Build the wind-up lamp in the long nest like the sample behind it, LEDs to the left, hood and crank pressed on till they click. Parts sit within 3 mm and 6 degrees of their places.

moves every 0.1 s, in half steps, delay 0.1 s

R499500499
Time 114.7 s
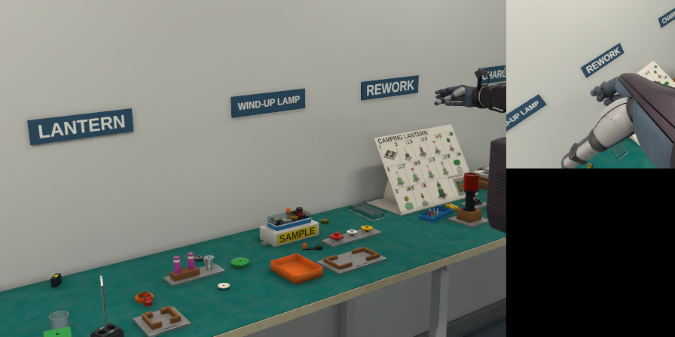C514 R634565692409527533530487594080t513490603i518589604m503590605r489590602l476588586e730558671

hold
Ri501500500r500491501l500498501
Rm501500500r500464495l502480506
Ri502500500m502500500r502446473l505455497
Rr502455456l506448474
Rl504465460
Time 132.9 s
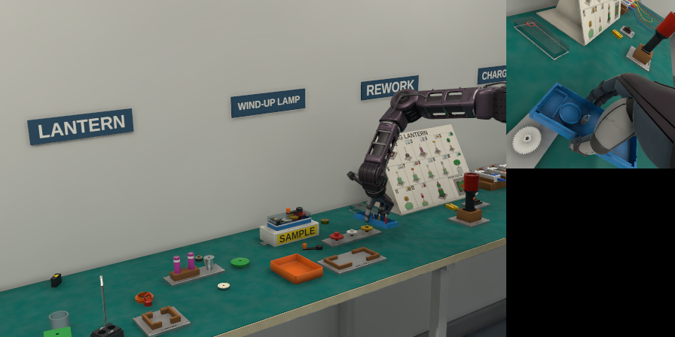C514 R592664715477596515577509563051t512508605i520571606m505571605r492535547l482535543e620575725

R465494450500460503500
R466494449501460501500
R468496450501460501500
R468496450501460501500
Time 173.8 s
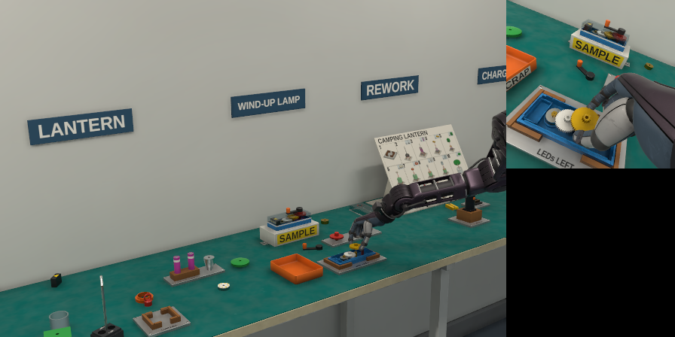C514 R572671674464591479448500585019t512517605i513561605m505537553r492536547l482535542e665614654

hold
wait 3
R497500500
hold
hold
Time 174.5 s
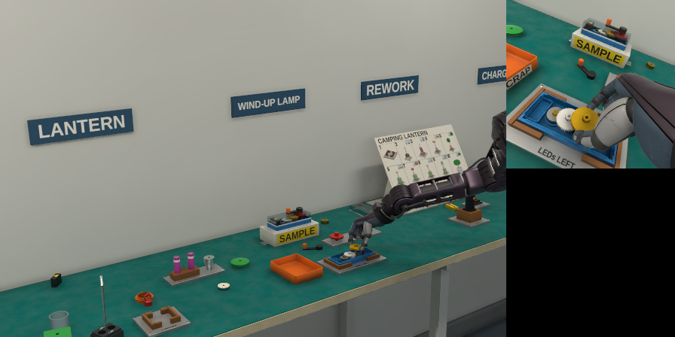C514 R572671674465591478447500585019t512517605i513561605m505537553r492536547l482535542e665613654

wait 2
R500502500
R501504501
R500504500
R500504497
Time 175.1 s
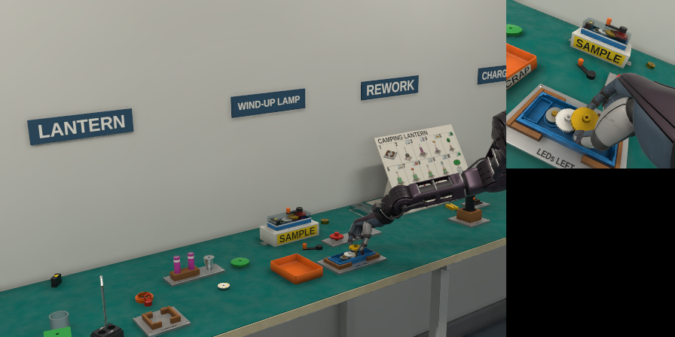C514 R572671674465591478447500585019t512517605i513561605m505537553r492536547l482535542e665613654

R500504497
hold
R499502499
R499504499
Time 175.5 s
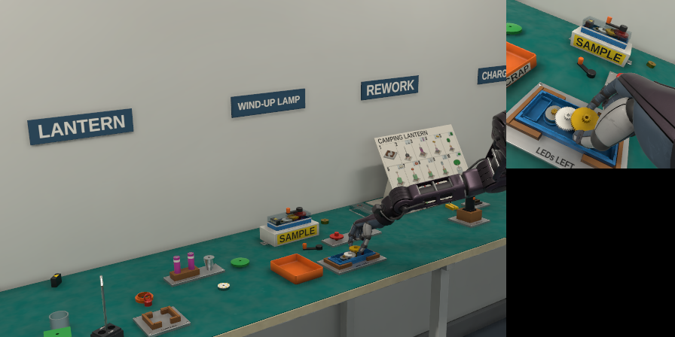C514 R572672674465591478447500585019t512517605i513561605m505537553r492536547l482535542e664614654

R500506497
R500506497
R499506499
R499506499
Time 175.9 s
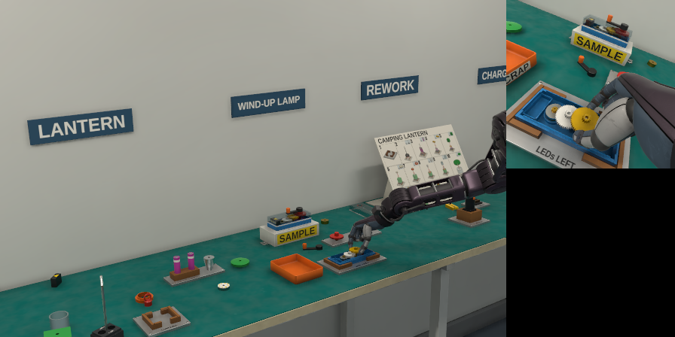C514 R572673674465591478447500585019t512517605i513561605m505537553r492536547l482535542e664614653

hold
R500500497
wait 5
Rt502511498i501489498
Rt500504499i500496499
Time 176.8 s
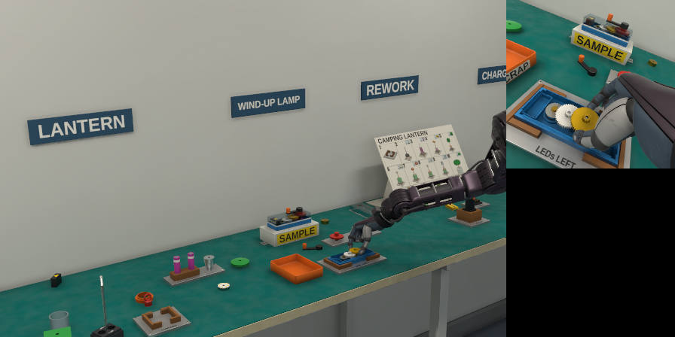C514 R572674674465591478447500585019t512518605i513561605m505537553r492536547l482535542e664615653

Rt500499500i500501500
Rt500497500i500503500
Rt500495500i501505500
Ri500504500
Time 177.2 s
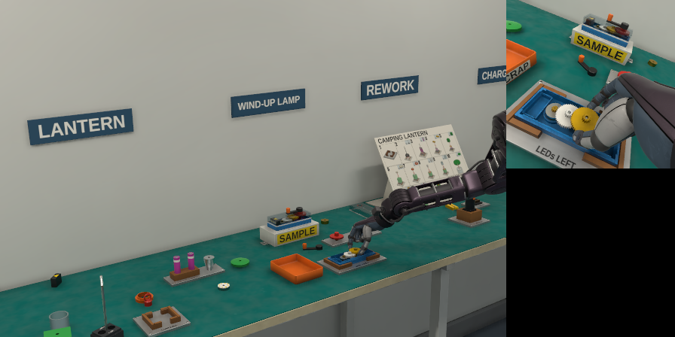C514 R572674674465591478447500585021t513517604i513563605m505537553r492536547l482535542e664615653

Rt499495500i500502500
Rt499494500
R501496499t499494500
R500480500501502501500t499493501
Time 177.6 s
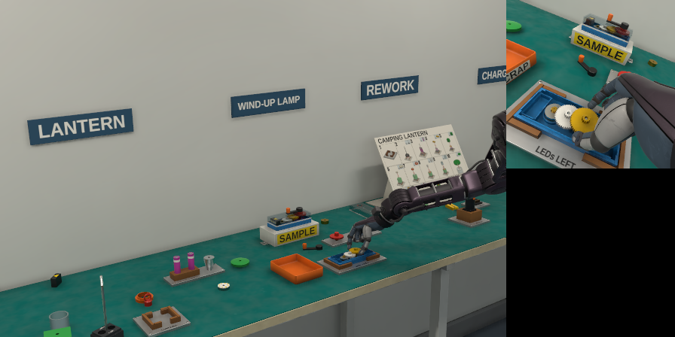C514 R572674674465591478447500585027t512512604i513566605m505537553r492536547l482535542e664614653

R499464507501506501500t500498500m500499503r500499502l500499501
R497458535500518500500t500501500m500499506r500498505l500498504
R496462565500532500500m500499506r500500504l500499503
R494474585500540500500i500501500m500500505r500499503l500500504
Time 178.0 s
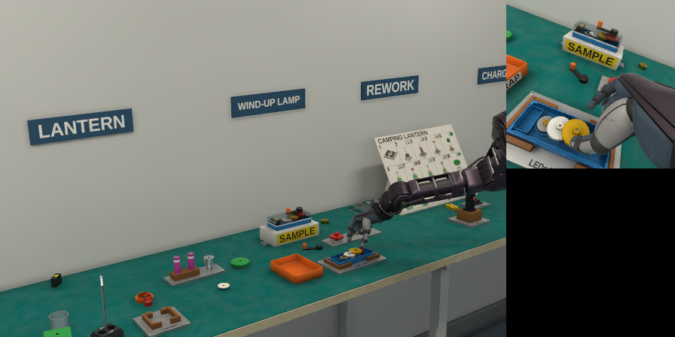C514 R572666681462591482458500591027t512511604i513566605m505536558r492534551l482533545e663612655

R494488591500540500500m500500504r500500502l501499503
R494498594500540500500t500501500l501499503
R494504591501540501500r500500502l500500501
R495516578501534501500l500500502
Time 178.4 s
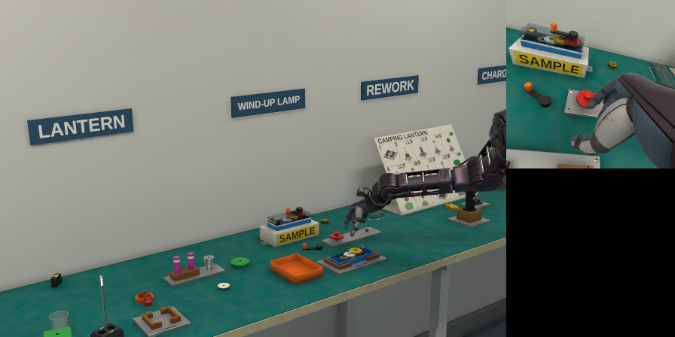C514 R570665698459591491481501598027t512511604i513567605m505536562r492534553l482533548e657613655

R497524558500526500500r500500502
R498520531501516499500
hold
hold
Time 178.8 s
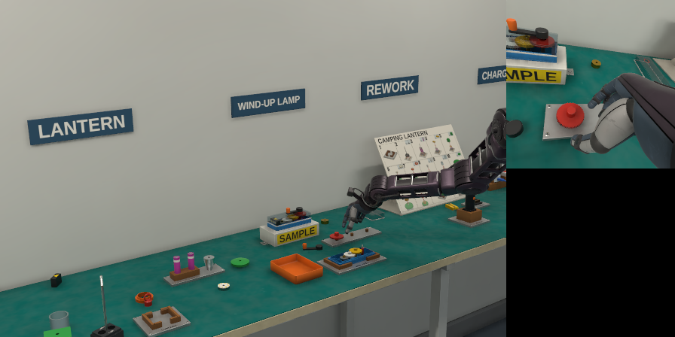C514 R569669709458591499497500600027t512512604i513567605m505536562r492534555l482533550e648615654

hold
hold
R492500503t500494500i500506500
R485502507
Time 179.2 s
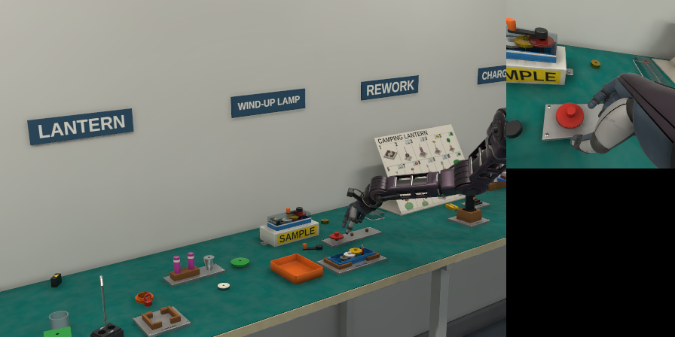C514 R569669709458591499497500600027t512512604i513567605m505536562r492534555l482533550e648615654

R479504510
R479506510
R480508509
R483510506
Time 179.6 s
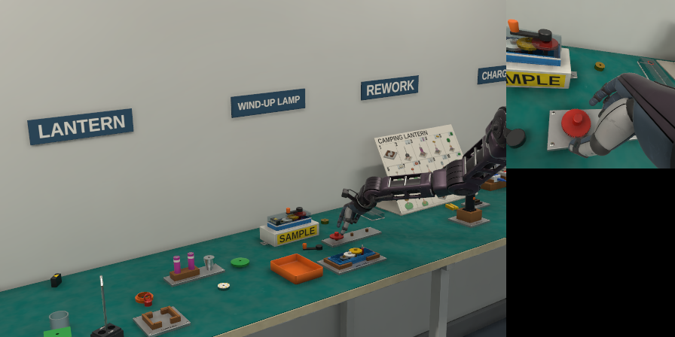C514 R565670711458591499497500600035t512506604i513572605m505536562r492534555l482533550e642615654

R489514503
R493518499
R497522497
R500520497
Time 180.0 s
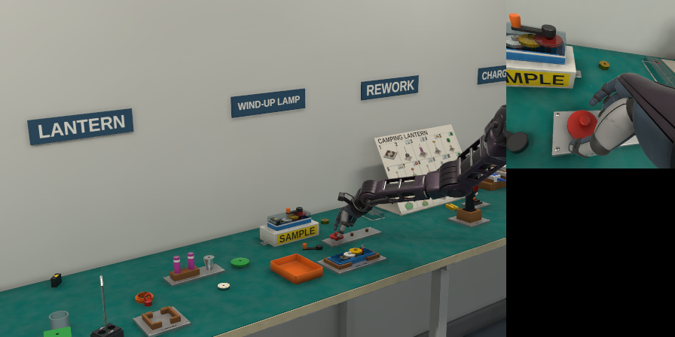C514 R563674712458591499497500600036t512506604i513572605m505536562r492534555l482533550e637615652

R501512499
hold
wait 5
R503498497
hold
